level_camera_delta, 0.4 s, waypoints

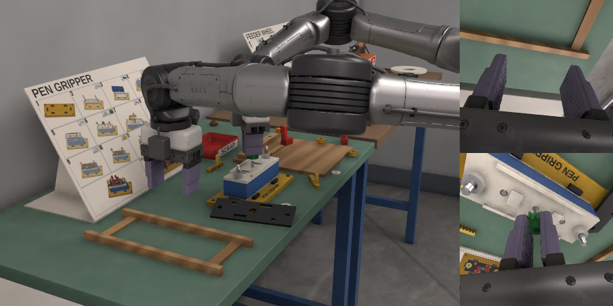R 48 411 1244, 0 100 0, 22 0 -97, 12. L -101 380 961, 0 100 0, 88 0 -47, 62. Base. Camera 518, 0 32 95, 100 0 0

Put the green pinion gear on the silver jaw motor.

R500516500500502500497 L500500500500500500500 B500500500
